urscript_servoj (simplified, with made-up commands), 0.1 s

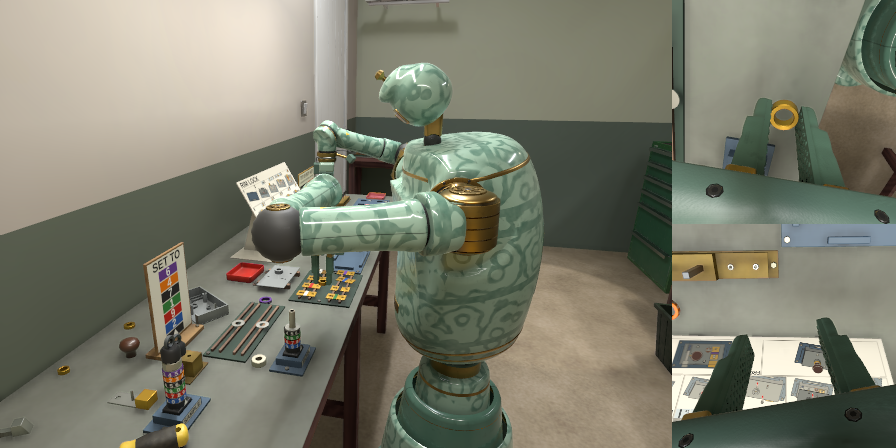R joints 119 103 -93 113 -137 133 -36, 327 -529 198, 0 0 -100, 3 100 0, 50. L joints 99 11 -91 120 123 -108 39, 334 -10 121, -1 0 -100, -97 25 1, 20. Torso joints 265. Base. Camera 319 942 558, -2 -95 -30, -100 2 0
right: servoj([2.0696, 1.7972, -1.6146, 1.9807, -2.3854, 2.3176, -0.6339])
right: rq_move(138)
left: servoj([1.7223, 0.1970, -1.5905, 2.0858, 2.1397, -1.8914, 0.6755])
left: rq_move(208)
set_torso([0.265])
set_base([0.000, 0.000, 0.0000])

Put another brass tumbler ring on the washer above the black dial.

right: servoj([2.0696, 1.7973, -1.6138, 1.9811, -2.3863, 2.3184, -0.6344])
left: servoj([1.7619, 0.3713, -1.5650, 2.1517, 2.2069, -1.9142, 0.5790])
left: rq_move(255)
set_base([0.000, 0.000, 0.0001])
